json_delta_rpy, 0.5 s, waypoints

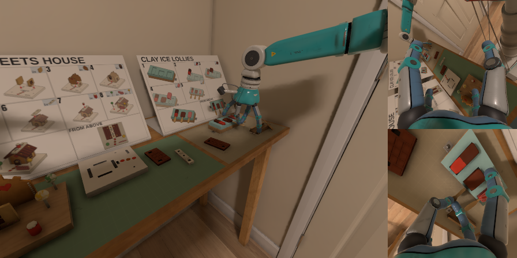R 515 -475 46, 12 1 -99, 15 -99 0, 0, tips 0 -5 123, 76 0 121, 0 7 123, -75 0 122. L 376 117 265, -19 -82 -54, -97 25 -4, 126, tips 0 73 123, 73 0 123, 0 -73 123, -73 0 123. Base. Camera 155 -49 265, 77 -48 -43, -53 -85 0

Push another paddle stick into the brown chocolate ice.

{"right": {"position": {"x": 5.0, "y": -2.3, "z": -5.9}, "thumb": {"thumb_x": 0.0, "thumb_y": 9.0, "thumb_z": -5.2}, "index": {"index_x": -0.1, "index_y": 0.0, "index_z": 0.1}, "middle": {"middle_x": 0.0, "middle_y": -12.8, "middle_z": -7.7}, "ring": {"ring_x": 0.4, "ring_y": 0.0, "ring_z": 0.2}}, "left": {"position": {"x": 0.3, "y": 0.1, "z": -0.1}}}
